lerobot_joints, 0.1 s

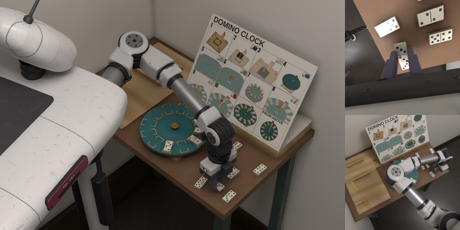R joints -9 100 103 122 88 73 -3, 501 -313 33, 0 0 -100, 94 -33 0, 21. Torso joints 628. Base. Camera -527 -735 1422, 62 35 -70, 47 -88 -2
{"j1.pos": -8.9, "j2.pos": 100.3, "j3.pos": 103.5, "j4.pos": 122.1, "j5.pos": 88.1, "j6.pos": 73.1, "j7.pos": -2.6, "grip.pos": 19, "t1.pos": 628.5, "forward.pos": 0.0, "left.pos": 0.0, "turn_left.pos": 0.0}

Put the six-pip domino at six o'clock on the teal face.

{"j1.pos": -15.3, "j2.pos": 103.1, "j3.pos": 99.2, "j4.pos": 125.9, "j5.pos": 84.4, "j6.pos": 74.9, "j7.pos": 10.3, "grip.pos": 0, "t1.pos": 628.4, "forward.pos": -0.2, "left.pos": -0.1, "turn_left.pos": 0.0}
